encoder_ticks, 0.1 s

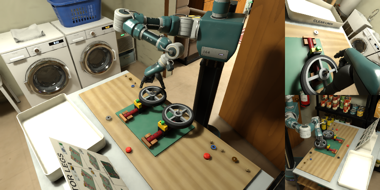R joints 111 53 -115 138 75 -108 151, 384 -216 132, 0 1 -100, 35 -94 -1, 72, tips 15 -12 123, 15 106 123, 6 44 74, -10 40 66, -21 39 59. Torso joints 684. Base. Camera 1060 118 703, -67 -39 -64, -47 88 -5
3316,2649,739,3618,2906,820,3769,72,15,-12,123,15,106,123,6,44,74,-10,40,66,-21,39,59,684,0,0,2048

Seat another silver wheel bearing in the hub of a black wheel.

3347,2693,719,3628,2906,812,3750,59,15,-1,124,15,93,125,6,44,74,-10,40,66,-21,39,59,684,0,0,2048
